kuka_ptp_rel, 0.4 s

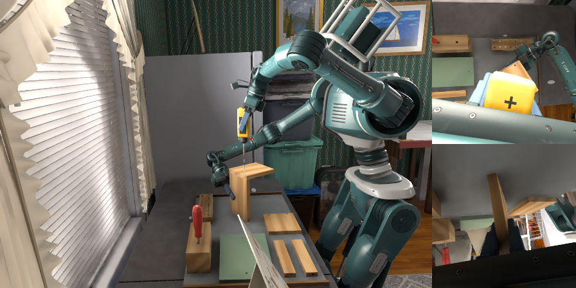R joints 52 19 -57 42 -75 91 -109, 485 -93 835, -41 70 -59, -86 -51 0, 15. L joints 124 12 -106 101 100 -68 71, 451 -36 1138, 37 -11 -92, -27 -96 0, 42. Torso joints 445. Base. Camera 555 1122 1351, 0 -97 -23, -100 1 -4

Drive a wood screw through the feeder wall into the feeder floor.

R: GRIP(0.0)
L: PTP_REL {A1 -0.34, A2 -0.57, A3 -0.44, A4 -0.51, A5 -0.30, A6 -0.17, A7 0.35}
L: GRIP(32.1)
